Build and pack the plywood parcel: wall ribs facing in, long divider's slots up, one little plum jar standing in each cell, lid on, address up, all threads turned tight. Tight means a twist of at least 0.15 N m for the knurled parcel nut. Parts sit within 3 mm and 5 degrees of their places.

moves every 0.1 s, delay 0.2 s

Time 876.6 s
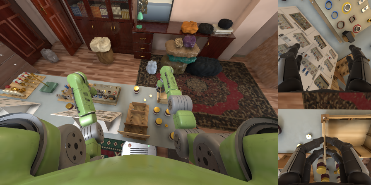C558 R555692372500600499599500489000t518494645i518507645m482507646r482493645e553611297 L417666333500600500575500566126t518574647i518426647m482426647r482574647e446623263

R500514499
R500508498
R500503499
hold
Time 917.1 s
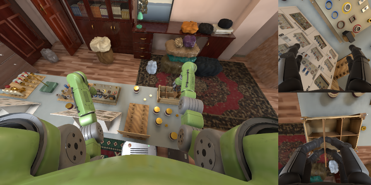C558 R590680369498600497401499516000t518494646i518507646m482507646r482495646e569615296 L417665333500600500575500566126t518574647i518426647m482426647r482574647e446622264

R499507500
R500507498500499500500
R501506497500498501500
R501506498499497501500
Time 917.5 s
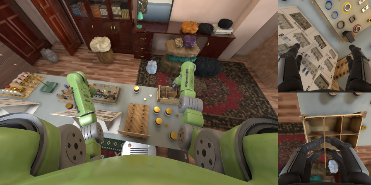C558 R589681370499600498401499514000t518494646i518507646m482507645r482495645e568615298 L417665333500600500575500566126t518574647i518426647m482426647r482574647e446622264

R501506498499497500500
R501506498499497500500
R501506498
R500506498499501501500
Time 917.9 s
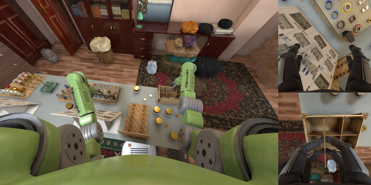C558 R590681370499600500400499510000t518494646i518507646m482507645r482495645e568616296 L417665333500600500575500566126t518574647i518426647m482426647r482574647e446622264

R498508498499503500500
R498508497500503500500
R498509496500501500500t500522486i500468478r500529482
hold
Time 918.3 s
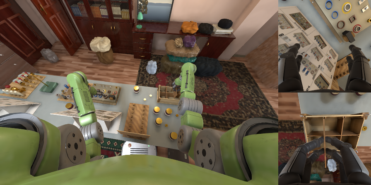C558 R589681370499600501401499512000t518494646i518507646m482507645r482495645e568617295 L417665333500600500575500566126t518574647i518426647m482426647r482574647e446622264

R500507497
hold
hold
R500502497
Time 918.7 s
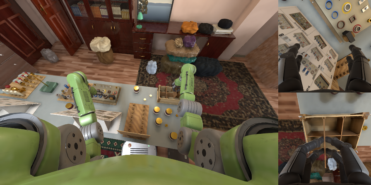C558 R589682369499600502401499512000t518494646i518507646m482507645r482495645e568618294 L417665333500600500575500566126t518574647i518426647m482426647r482574647e446622264

R500498497
R500497498
R500497498
R500498497501499500500
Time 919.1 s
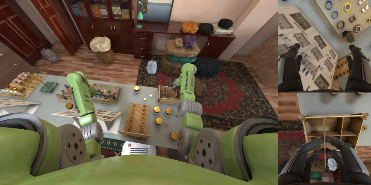C558 R589681369499600502401499512000t518494646i518507646m482507645r482494645e568617293 L417665333500600500575500566126t518574647i518426647m482426647r482574647e446622264

R501500497504499500500
R501502498
R500503499
R499504500
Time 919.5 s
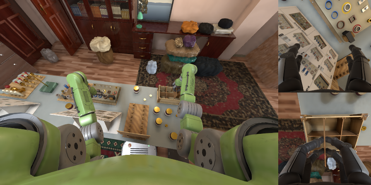C558 R589680368499600504401499511000t518494646i518507646m482507646r482494646e567618291 L417665333500600500575500566126t518574647i518426647m482426647r482574647e446622263

R499503500500501500500
R498502500500502500500
R498502499500503500500
R498502499500503500500
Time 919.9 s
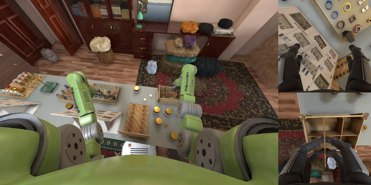C558 R589681368499600505401499513000t518494646i518507646m482507646r482494646e567619291 L417665333500600500575500566126t518574647i518426647m482426647r482574647e446622263

R499503498500503500500
R501503496500501500500
R502503494500498500500
R502504495499498500500
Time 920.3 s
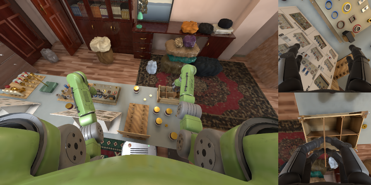C558 R588681368500600505401499516000t518494646i518507646m482507646r482494646e567619290 L417665333500600500575500566126t518574647i518426647m482426647r482574647e446622264

R501505497
R500504499498499500500
R499504499498498501500
R499504499498497501500
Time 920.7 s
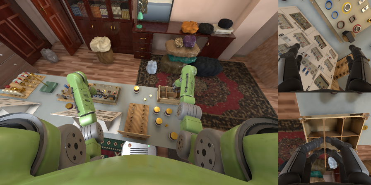C558 R589682367500600505401499514000t518494646i518507646m482507645r482494645e567620290 L417665333500600500575500566126t518574647i518426647m482426647r482574647e446622264

R499504499498497500500
R498504499498497500500
Ri500467477m500471483r500529483
R500505499498500501500
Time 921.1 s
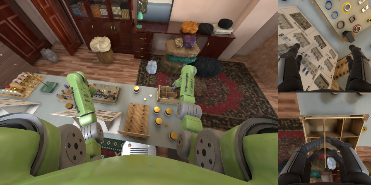C558 R589682368500600504401499510000t518494646i518507646m482507645r482494645e567619291 L417665333500600500575500566126t518574647i518426647m482426647r482574647e446622264

R501506499497503501500
R502507500
R501508502496501500500
hold
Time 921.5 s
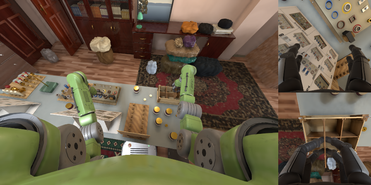C558 R589682368499600504401499512000t518494646i518507646m482507645r482495645e567619292 L417665333500600500575500566126t518574647i518426647m482426647r482574647e446622264

hold
hold
hold
R501502499
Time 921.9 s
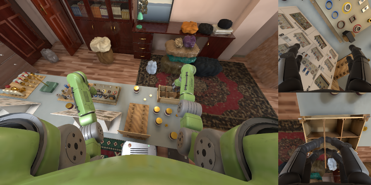C558 R589682369500600503401499512000t518494646i518507646m482507645r482495645e568618294 L417665333500600500575500566126t518574647i518426647m482426647r482574647e446622265

R501497499
R501495500
R500494500
R500495499
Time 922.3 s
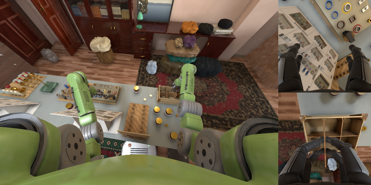C558 R589680368499600502401499512000t518494646i518507646m482507646r482494646e567617293 L417665333500600500575500566126t518574647i518426647m482426647r482574647e446622264

hold
hold
hold
hold
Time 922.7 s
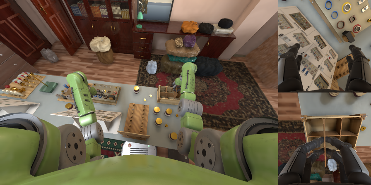C558 R589679368499600500401499512000t518494645i518507646m482507646r482494646e567616293 L417665333500600500575500566126t518574647i518426647m482426647r482574647e446622263

hold
hold
hold
R500501500498500502500
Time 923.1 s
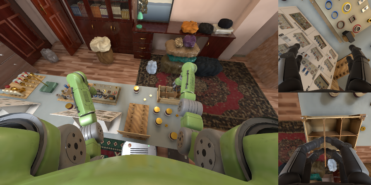C558 R589679368499600500401499512000t518494645i518507646m482507646r482494646e567616293 L417665333500600500575500566126t518574647i518426647m482426647r482574647e446622263

R501502501496500503500
R501503501497500503500
R500505500
R500505501
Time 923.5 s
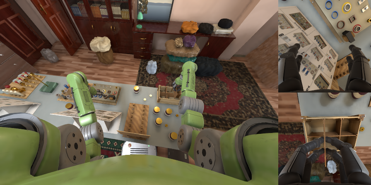C558 R589680369497600497401497512000t518494645i518507646m482507646r482494646e569614296 L417665333500600500575500566126t518574647i518426647m482426647r482574647e446622263

R500503502
R500502501502500499500
R499504499503500499500
R499506497503500500500
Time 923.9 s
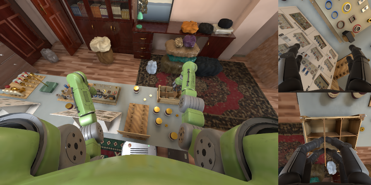C558 R589681369496600497401496512000t518494645i518507646m482507646r482494646e569614297 L417665333500600500575500566126t518574647i518426647m482426647r482574647e446622263

R500509496503500500500
R500509497
hold
hold
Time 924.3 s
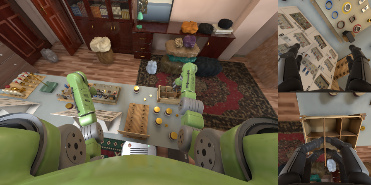C558 R589681369497600501401496512000t518495645i518507646m482507646r482494646e569616296 L417665333500600500575500566126t518574647i518426647m482426647r482574647e446622264

R500509498
hold
R500505497
R500502497
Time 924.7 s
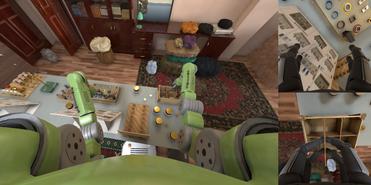C558 R589681370497600501401497512000t518495645i518507645m482507646r482494646e569616296 L417665333500600500575500566126t518574647i518426647m482426647r482574647e446622264

R500500498
R500498498501500500500
R499497498503501500500
R498497498505502500500
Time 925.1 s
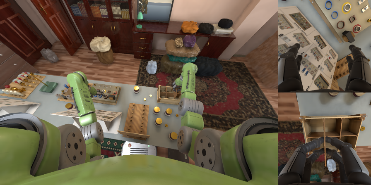C558 R589681368496600501401496512000t518495645i518507646m482507646r482494646e568616294 L417665333500600500575500566126t518574647i518426647m482426647r482574647e446622263

R498500498
R499503498
R500504499500499500500
R501503500
